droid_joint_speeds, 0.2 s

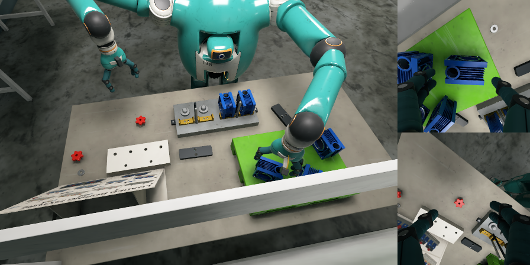R joints 69 113 -48 129 112 -85 -102, 308 -380 223, 0 0 -100, -77 64 0, 95, tips 0 -57 145, 12 56 147, -12 56 147. L joints 101 41 -77 51 -84 92 -79, 621 189 176, 0 0 -100, -35 -94 0, 104, tips 0 61 145, 12 -60 147, -12 -60 147. Torso joints 471. Base. Camera 882 -48 822, -50 -3 -87, -4 100 -1

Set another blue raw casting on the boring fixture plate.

[0.00, 0.00, 0.00, 0.00, 0.00, 0.00, 0.00, 0.24, 0.000, 0.000, 0.000, 0.000, 0.000, 0.000, 0.000, 0.000, 0.000, -0.04, -0.05, -0.01, -0.05, -0.02, -0.05, -0.01, 0.17, 0.000, 0.000, 0.000, 0.000, 0.000, 0.000, 0.000, 0.000, 0.000, 0.000, 0.000, 0.000, 0.00]
